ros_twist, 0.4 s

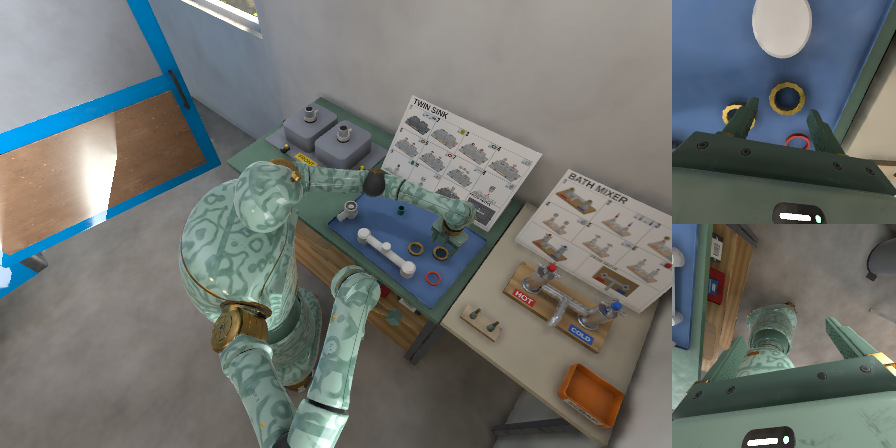R 366 -189 292, 0 0 -100, 0 -100 0, 110. L 666 186 57, -1 0 -100, 71 -70 0, 69. Base. Camera 367 -426 1067, -8 56 -83, 100 9 -3

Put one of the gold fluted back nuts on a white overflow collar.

right_twist: {linear: {x: 0.000, y: 0.000, z: 0.000}, angular: {x: 0.00, y: 0.00, z: 0.00}}
right_gripper: {position: 0.110}
left_twist: {linear: {x: 0.007, y: -0.006, z: 0.000}, angular: {x: 0.00, y: 0.00, z: 0.00}}
left_gripper: {position: 0.069}
cmd_vel: {linear: {x: 0.000, y: 0.000}, angular: {z: 0.000}}
